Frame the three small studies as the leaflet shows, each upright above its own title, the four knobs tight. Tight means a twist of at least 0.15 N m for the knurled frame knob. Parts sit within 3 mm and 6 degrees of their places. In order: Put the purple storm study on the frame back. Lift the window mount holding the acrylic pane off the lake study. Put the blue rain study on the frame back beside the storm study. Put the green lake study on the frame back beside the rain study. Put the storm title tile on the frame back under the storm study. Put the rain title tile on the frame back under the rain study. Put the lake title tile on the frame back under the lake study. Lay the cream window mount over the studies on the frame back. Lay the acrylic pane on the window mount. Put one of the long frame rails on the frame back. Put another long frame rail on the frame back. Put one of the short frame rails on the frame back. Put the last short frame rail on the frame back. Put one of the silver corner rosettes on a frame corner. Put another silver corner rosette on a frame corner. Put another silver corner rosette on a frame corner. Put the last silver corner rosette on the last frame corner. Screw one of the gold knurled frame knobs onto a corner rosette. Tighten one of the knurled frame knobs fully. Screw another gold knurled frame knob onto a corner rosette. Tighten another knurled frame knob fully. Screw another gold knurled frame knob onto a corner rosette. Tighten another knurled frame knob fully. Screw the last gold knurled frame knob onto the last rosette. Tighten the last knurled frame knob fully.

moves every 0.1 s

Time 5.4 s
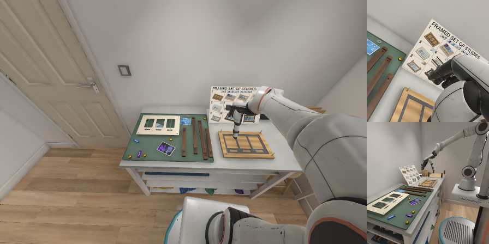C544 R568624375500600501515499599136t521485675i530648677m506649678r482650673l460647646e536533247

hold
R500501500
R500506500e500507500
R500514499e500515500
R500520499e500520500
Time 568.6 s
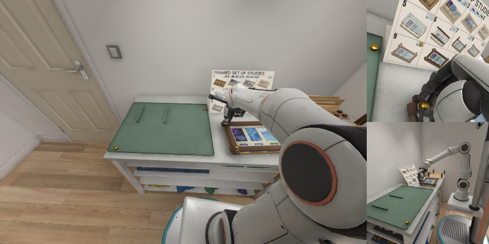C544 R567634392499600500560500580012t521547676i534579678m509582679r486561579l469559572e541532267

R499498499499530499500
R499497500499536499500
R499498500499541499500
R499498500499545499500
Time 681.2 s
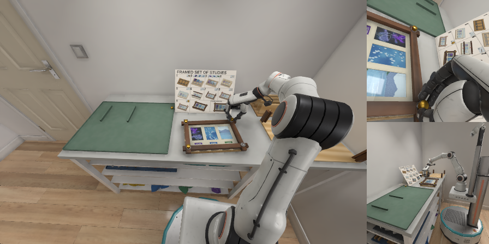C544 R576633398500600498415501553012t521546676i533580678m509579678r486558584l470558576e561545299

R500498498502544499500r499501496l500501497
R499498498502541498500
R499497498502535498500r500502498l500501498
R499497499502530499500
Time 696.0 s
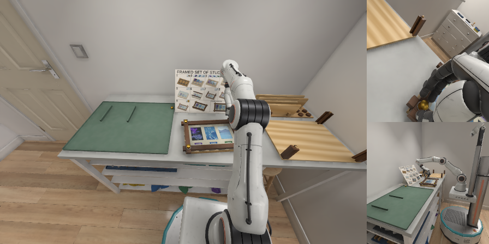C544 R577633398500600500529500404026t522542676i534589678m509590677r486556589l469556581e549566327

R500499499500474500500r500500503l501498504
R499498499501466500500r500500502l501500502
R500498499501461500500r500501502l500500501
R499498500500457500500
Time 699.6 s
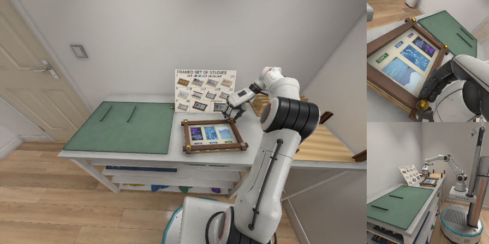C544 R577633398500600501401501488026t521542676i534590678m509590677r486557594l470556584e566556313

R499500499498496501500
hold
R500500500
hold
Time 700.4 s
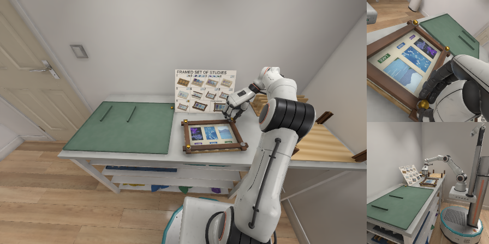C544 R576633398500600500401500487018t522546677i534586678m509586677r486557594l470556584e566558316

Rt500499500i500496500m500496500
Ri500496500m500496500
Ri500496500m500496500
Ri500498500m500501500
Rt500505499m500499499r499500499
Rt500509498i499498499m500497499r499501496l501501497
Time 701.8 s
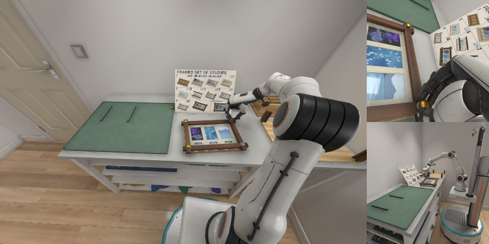C544 R576633399500600498420501560013t521548676i534581678m509582678r486558583l469559575e561545299

R500498498502544499500i499495498l500501497
R500498498503541499500r499502498
R500498499503536498500
R500498499502530498500
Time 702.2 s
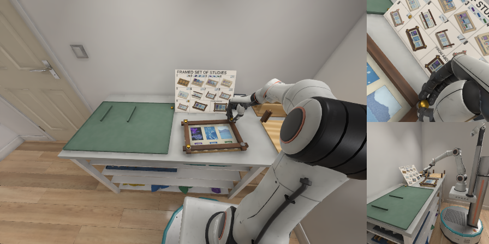C544 R576633399499600499466501594012t521548676i534581678m509582678r486560580l469560573e553537284

R500498499501527499500r500502499
R500498499501526499500
R500498499501524498500
R499498499501521498500
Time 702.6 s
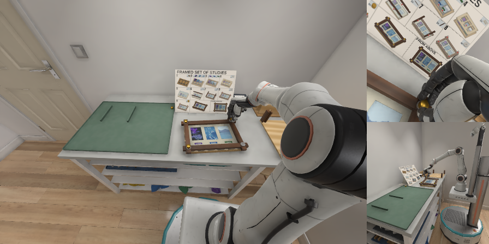C544 R577634398499600499502501600012t521548676i534581678m509582678r486561580l469560573e547534276

R500498500501520498500
R500498500500520499500
R499498500500519499500
R499498500500519499500
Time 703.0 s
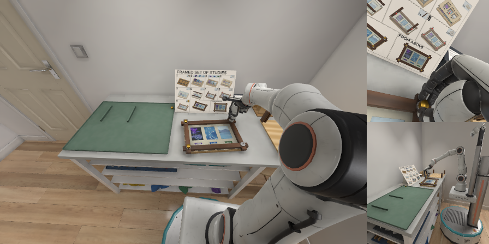C544 R576634398499600500532501595012t521548676i534581678m509582678r486561580l469560573e545533274

R500498500500520499500
R500498500500520499500
R499497500500521498500
R500497500500521498500
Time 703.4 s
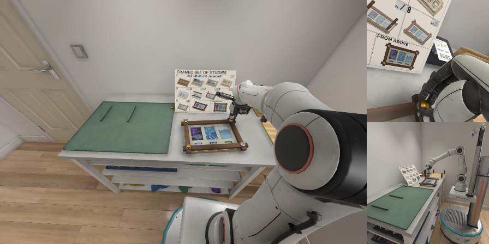C544 R576634398499600500560500580012t521548676i534581678m509583678r486561580l469560573e543533274

R500498500500522499500
R500498500500529499500
R500497500499538499500t503510497
R500498500499544499500
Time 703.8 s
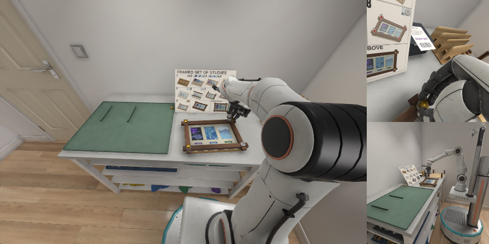C544 R577634398499600501590501543012t521548676i534581678m509583678r486561580l469560573e542535281

R500498500499546499500
R500498500499548499500
R500498500499549499500
R500498500499548499500
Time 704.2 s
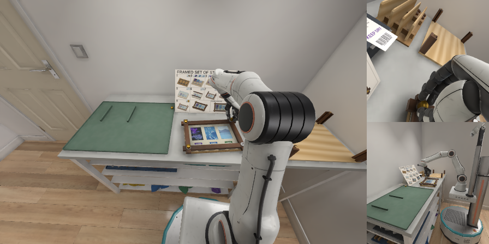C544 R577633398500600502596500473012t522548676i534581677m509582678r486561580l469560573e541542299

R501499500498547500500
R501500499498546501500
R500502499499544501500t501505499i500500501m499496498
R500503498499541501500t500502500i500502501r500499502l501499502
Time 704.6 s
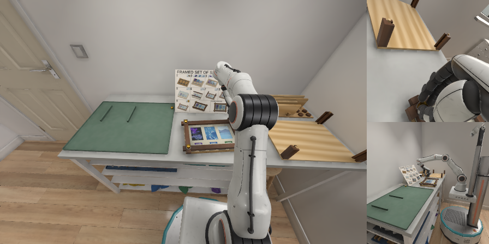C544 R577632398501600501558500419005t523552675i533578677m509580677r486561580l469560573e544555318

R500504498499537501500t499501500m500499499r500498504l501498503
R500504499499530501500i500500499l501498503
R500504499499516501500t500502500m500500501r500499503l501499502
Rt501502500i500499500
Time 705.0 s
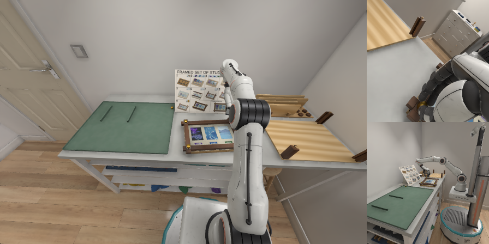C544 R577632398501600500527500404006t521552675i533579677m509580677r486559584l470557576e549565327

Rm500499500l501500501
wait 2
Rt500501500l500500499
Rt500499500i500501500m500501500
Rt500498500i500502500m500502500
Rt500497500i500503500m500503501
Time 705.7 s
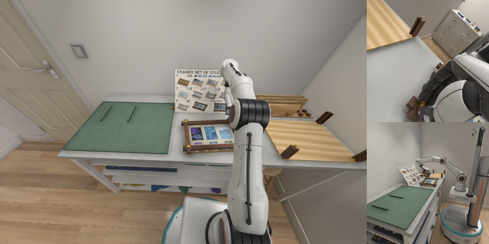C544 R577632398501600500527500404007t521551675i533580677m509581677r486559585l469557576e549565327

Rt500496501i500504500m500504501
Rt500492501i500508500m500508501r500499502l500500502
R499503499500500501500t501489502i500507501r500498504
Rt501491501i501506501r500499507l500499502
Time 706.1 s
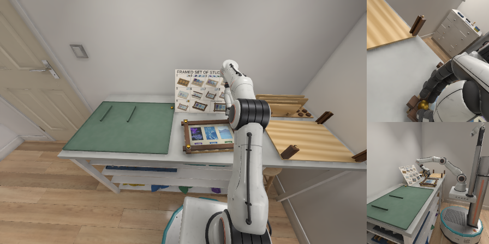C544 R577633398501600500527500404022t521544676i533587677m509588678r486558587l469557578e549565327

R500499499t500497500r500499506l500500502
Rt500502500m500501500r500500503l500500502
R500500498i500501500r500500502l501500502
R500501497500494500500l501500502
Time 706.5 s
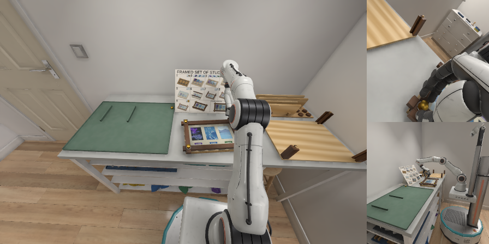C544 R577634398500600500528500404026t522542677i534590678m509590678r486557593l469557580e549565327

R500500498500480500500l500500502
R500498499500467501500l500500502
R499498500500461500500l500500502
R499498500500457500500
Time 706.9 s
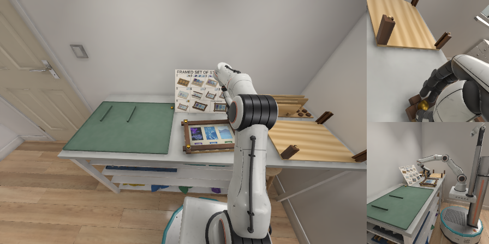C544 R577634398500600500570500429026t522543677i534590678m509590678r486557593l469557583e544556319

R499498499500454500500l501499501
R500497499501454500500l501499501
R500498499501453500500
R499498499501452500500
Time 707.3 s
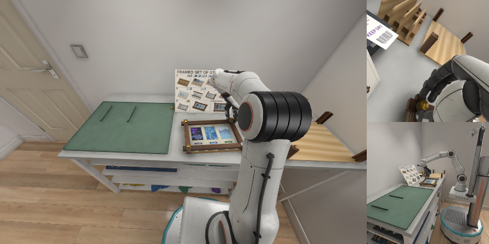C544 R577634398499600499600500491026t522543677i534590678m509590678r486557593l470556584e541543301

R499498499501452500500l500500501
R500498498501453500500
R500498498501456500500
R500498498502459501500
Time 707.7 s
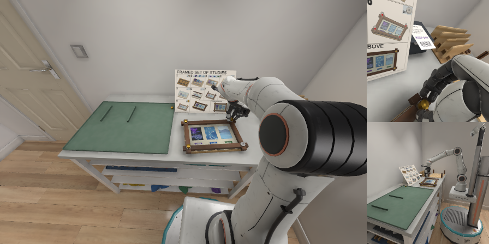C544 R576634398500600498583501556026t522543677i534590678m509590678r486557593l470556585e542535282

R500498498502465501500
R501498498502473501500
R501498498501478501500
R502498499501479500500
